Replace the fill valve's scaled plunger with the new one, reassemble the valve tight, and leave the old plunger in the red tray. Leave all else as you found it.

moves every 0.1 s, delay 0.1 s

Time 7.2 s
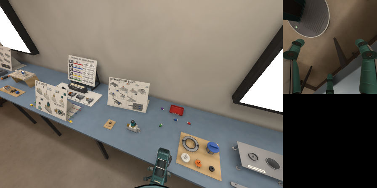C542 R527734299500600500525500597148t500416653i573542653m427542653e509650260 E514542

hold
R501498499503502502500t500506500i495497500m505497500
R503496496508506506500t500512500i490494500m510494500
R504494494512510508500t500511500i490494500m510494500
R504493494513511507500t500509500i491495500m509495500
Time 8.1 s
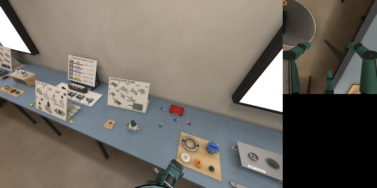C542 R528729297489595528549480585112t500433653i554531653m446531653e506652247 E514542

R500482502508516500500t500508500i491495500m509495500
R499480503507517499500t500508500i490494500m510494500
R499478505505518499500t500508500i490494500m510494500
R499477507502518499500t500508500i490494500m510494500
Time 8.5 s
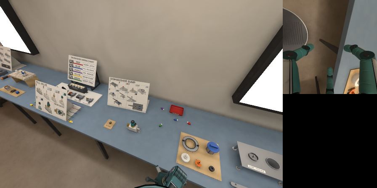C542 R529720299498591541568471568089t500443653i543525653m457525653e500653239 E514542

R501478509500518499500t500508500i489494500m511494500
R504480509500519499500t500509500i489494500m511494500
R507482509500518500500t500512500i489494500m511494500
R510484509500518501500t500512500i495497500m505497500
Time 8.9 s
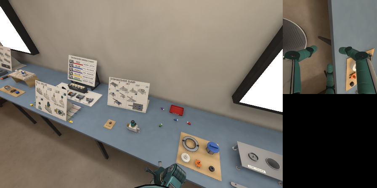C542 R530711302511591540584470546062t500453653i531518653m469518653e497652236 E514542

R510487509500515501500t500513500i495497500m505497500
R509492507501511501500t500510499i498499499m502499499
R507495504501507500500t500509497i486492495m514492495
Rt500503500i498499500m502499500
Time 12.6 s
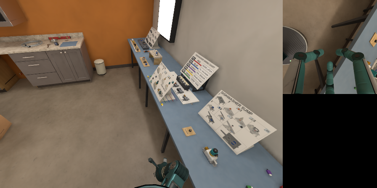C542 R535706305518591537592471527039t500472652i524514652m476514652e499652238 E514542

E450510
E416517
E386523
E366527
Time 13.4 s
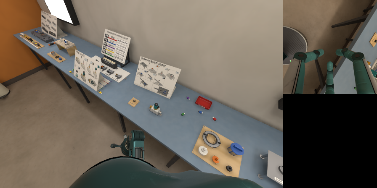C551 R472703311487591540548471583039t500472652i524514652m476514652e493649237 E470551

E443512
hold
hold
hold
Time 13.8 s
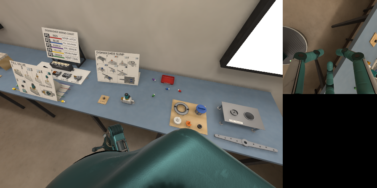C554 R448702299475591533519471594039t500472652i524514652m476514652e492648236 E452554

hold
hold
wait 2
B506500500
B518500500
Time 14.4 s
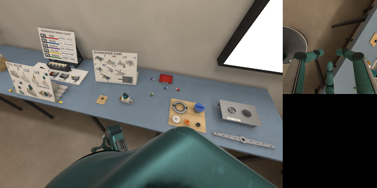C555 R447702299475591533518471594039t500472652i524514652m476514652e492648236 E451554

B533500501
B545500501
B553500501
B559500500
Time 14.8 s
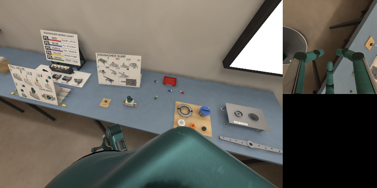C554 R447702299475591533518470594039t500472652i524514652m476514652e493648234 E451555

B561500501
B559500501
B554500501
B547500500
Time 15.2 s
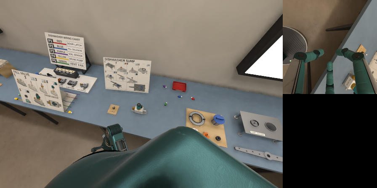C555 R448702298475591533518471594039t500472652i524514652m476514652e494648234 E451554

B536500500
B522500500
hold
hold
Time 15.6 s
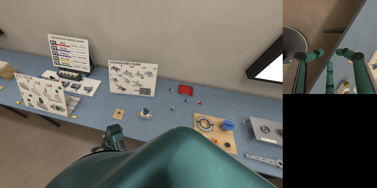C555 R448702298476591533518471594039t500472652i524514652m476514652e494648234 E451554

hold
hold
hold
hold
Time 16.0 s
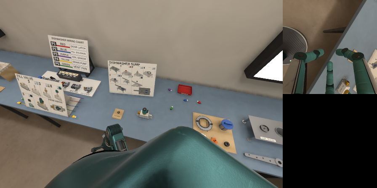C554 R447702299475591533518470594039t500472652i524514652m476514652e491648237 E451555

hold
hold
hold
hold
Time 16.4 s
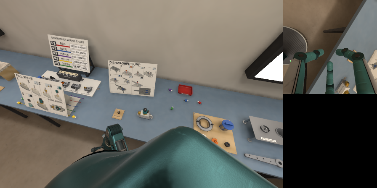C555 R448702299475591533518471594039t500472652i524514652m476514652e492648236 E451554

R504499506499504500500
R509498513499508499500
R514497518499513499500
R518496521498516499500
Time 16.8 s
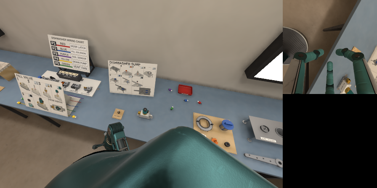C555 R451701302478592534525471592039t500472652i524514652m476514652e491648237 E451554

R520495523498517499500
R521495523498518499500
R520495522498518499500
R520495521498518499500
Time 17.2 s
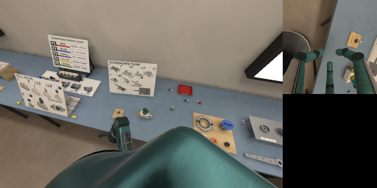C555 R459699312489593535548474584039t500472652i524514652m476514652e489648242 E451554

R520494520497518499500
R521493519497518500500
R521493518498517500500
R521493517497517500500
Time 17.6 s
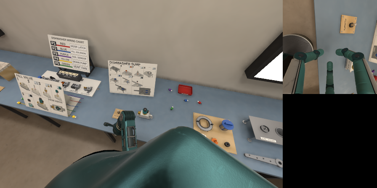C555 R469697320498594533569477569039t500472652i524514652m476514652e489648248 E451554

R521492517497517500500
R521492518497517500500
R521492518496518500500
R522491519496518501500
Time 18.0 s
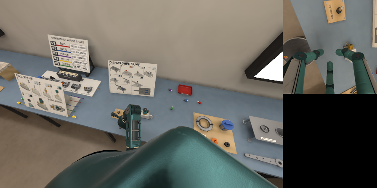C555 R478693328506596528585481550039t500472652i524514652m476514652e490647255 E451554

R522491520496517501500
R522492521495517501500
R522492522495517501500
R523491523495517501500
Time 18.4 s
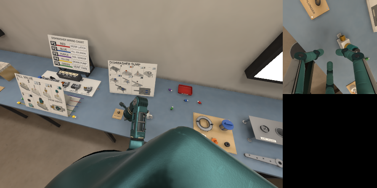C555 R488690337510598518595485527039t500472652i524514652m476514652e492645265 E451554

R523491524495517502500
R522492525494516502500
R521493525495515502500
R520493523496514503500
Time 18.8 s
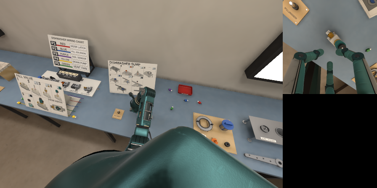C555 R498686347510599507599489503039t500472652i524514652m476514652e497640278 E451554

R516494519497512503500
R513495515497510502500
R510496512498508501500
R507497508499505501500
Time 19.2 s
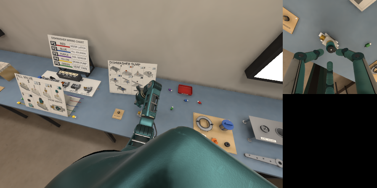C555 R505684354507600500599493486039t500472652i524514652m476514652e501633288 E451554

R503499504
R501500501
hold
hold
R500504498
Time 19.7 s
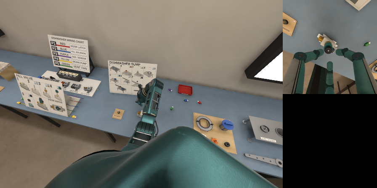C555 R506683356506600499598494484039t500472652i524514652m476514652e503631290 E451554

R500509496500501501500
R500515495500501503500
R500519495501500503500
R500519497501500502500
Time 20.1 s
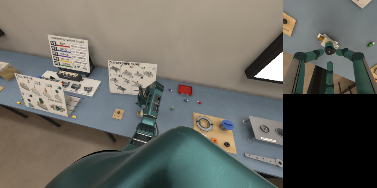C555 R506688355504600499598496483039t500472652i524514652m476514652e503632289 E451554

R500517499
R500512500500500501500
R500507500
R500503501
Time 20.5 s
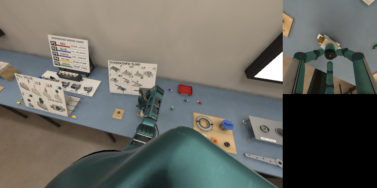C555 R506695354502600500598498483039t500472652i524514652m476514652e504633288 E451554

hold
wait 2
R500499500t500505500i496498500m504498500
R500499500500499500500
R500499500500498500500t500505500i496498500m504498500
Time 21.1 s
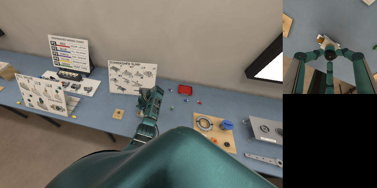C555 R506695354502600500598498483038t500473652i523514652m477514652e504633288 E451554

R500499500500498500500t500505500i496498500m504498500
R500500500500497500500t500505500i496498500m504498500
R500500500500496500500t500505500i496498500m504498500
R500500500500493500500t500499500i496498500m504498500
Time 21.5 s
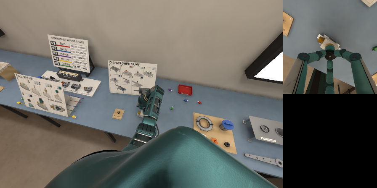C555 R506695354502600500599498486026t500479653i519511652m481511652e504632289 E451554

R500500500500488500500t500506498i493496497m507496497
R500500500500480499500t500518491i479488487m522487487
R500500500500472499500t500529483i467481474m533481474
R501500500500463500500t500525485i470483478m529483478
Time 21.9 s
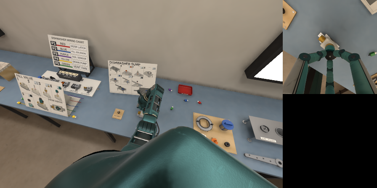C555 R506695354502600500600498505022t500481652i517510652m483510652e504630292 E451554

R501499501499455500500i470482478
R501499501499450500500t500527484i467481474m532482475
R500499501500449500500t500529481i464479469m535480471
R500499501500450500500
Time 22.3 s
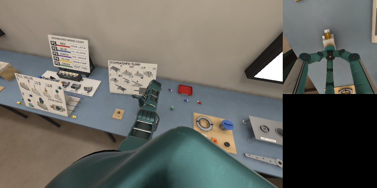C554 R506695354502600501577498564020t500483651i516509652m484509651e504620303 E451554

R500499501500450500500i464479470
R500498501500449499500t500529482
R499498501500449499500
R499499501500449499500
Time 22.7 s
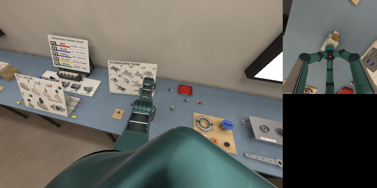C555 R506695354500600502512498599019t500483651i516509652m485509651e499613309 E451554

R499499501500449499500
R499499501500449499500
R499499501500450499500
R499499501501450500500
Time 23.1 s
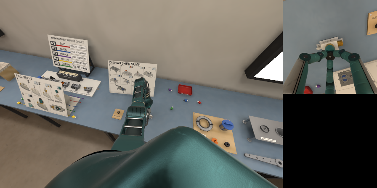C555 R506695354498600501440498580019t500483651i516509652m485509651e493621304 E451554

R499499500501449500500
R498499500501449499500
R498499500501449499500
R499499499501449500500
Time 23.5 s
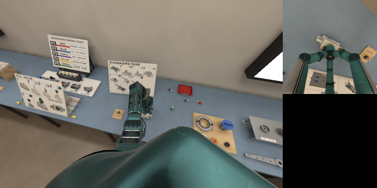C555 R506695354498600500402498517019t500483651i516509652m485509651e490632291 E451554

R499499499501449500500
R499499499501449500500
R499499499501449500500
R499499498501449500500
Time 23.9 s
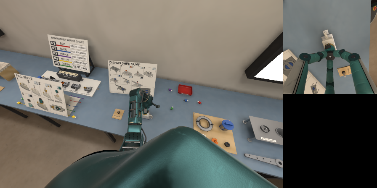C555 R506695354498600498417497444019t500483651i516509652m485509651e491639280 E451554

R500499498501453501500
R500499499501471501500
R500498499501489500500
hold
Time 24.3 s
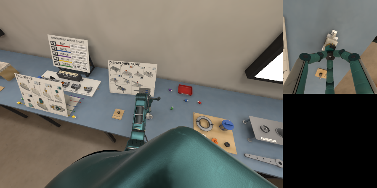C555 R506695354500600497465497406019t500483651i516509652m485509651e493642274 E451554

R500499499501500501500
Ri464479469m535481472
Rt500526484i466480472m533483475
Rt500518490i475485483m524488485
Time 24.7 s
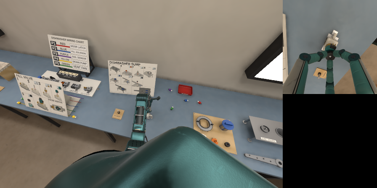C555 R506695354500600498468498405019t500483651i516509652m485509651e493642273 E451554

R500499499500502500500t500506497i491495496m509495496
R500499499500503500500t500499500i500500501m500500501
R501499499500504500500i501500500m499500500
R501499499500508500500t500499499i501501499m499501499
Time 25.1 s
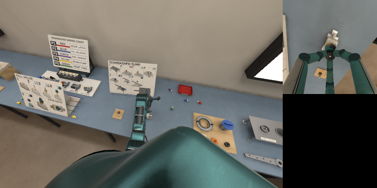C555 R506695354500600498465498406022t500481652i517510652m483510652e493642273 E451554

R500500499500524500500t500499499i502501499m499501499
R500500499500542500500t500496500i504502500m497502500
R500500500500550500500t500495500m496502500
R499500501500551500500t500496501i503502501
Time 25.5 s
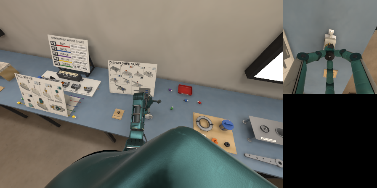C555 R506695354498600498435498424028t500478651i519511652m481511652e492641276 E451554

R499500501500552500500m498501500
R500500501500552499500
R500499501500552499500
R499499501500551500500
